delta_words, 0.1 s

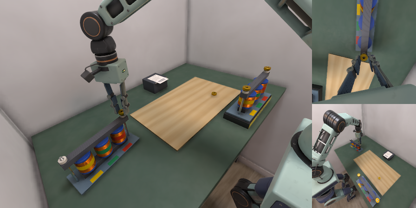R -162 320 447, 0 100 0, -96 0 29, 27. Base. Camera 1276, -5 57 82, 100 9 0

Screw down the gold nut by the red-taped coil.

R left 1 near 1 cw 27 close 10
